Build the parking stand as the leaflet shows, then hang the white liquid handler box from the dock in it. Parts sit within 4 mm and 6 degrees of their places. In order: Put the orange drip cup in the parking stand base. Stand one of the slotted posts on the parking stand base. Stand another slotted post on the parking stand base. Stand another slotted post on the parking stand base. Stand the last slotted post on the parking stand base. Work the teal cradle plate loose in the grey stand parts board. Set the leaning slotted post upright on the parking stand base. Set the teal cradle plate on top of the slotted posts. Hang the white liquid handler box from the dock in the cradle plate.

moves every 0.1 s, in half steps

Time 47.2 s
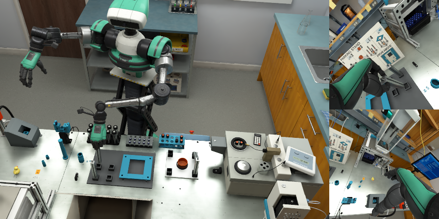C544 R348741545500600500458500409096t515488623i521606624m504606625r487607622l472604602e343738639 L424816500500600499506501600007t515472624i516442626m507456566r490459558l479460553e504772557

L595472493m500500497r500499498l500499498
L604492494
L607500494e595492517
L606500492t503480494m500499499r499499499l500499499e592488523
L606500492e590488529
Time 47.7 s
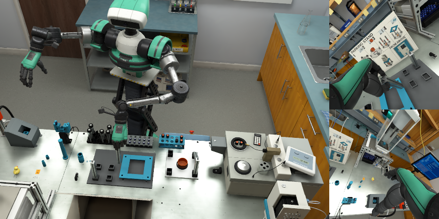C544 R349741545500600500458500409096t515488623i521606624m504606625r487607622l472604602e343737639 L452813498500600499506501600007t515472624i516442626m507456563r490458556l478459551e529769560

L604500494e586486533
L604500494503500500500
L606498492
L607498491
L606500492
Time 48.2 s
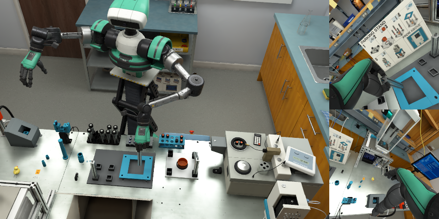C544 R349741545500600500458500409096t515488623i521606624m504606625r487607622l472604602e343738639 L480814496500600500506500600008t515472624i516442626m507455563r490458556l478459551e550765571

L603498493
L603498493
L603498493
L599500494
L585500495
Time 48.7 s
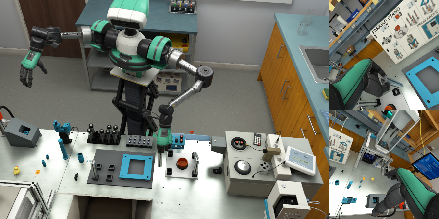C544 R349741545500600500458500409096t515488623i521606624m504606625r487607622l472604602e343738639 L505814495500600500506500600008t515472624i516442626m507455563r490458556l478459551e563760583

L571502496
L552508496
L535516497
L520518499
L508516500
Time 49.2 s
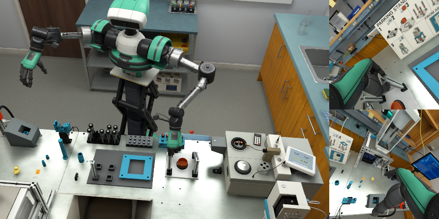C544 R349741545500600500458500409096t515488623i521606624m504606625r487607622l472604602e343738639 L517817493500600500506500600008t515472624i516442626m507455563r490458556l478459551e567757588

L503512500
L501508501
L499502501
hold
hold
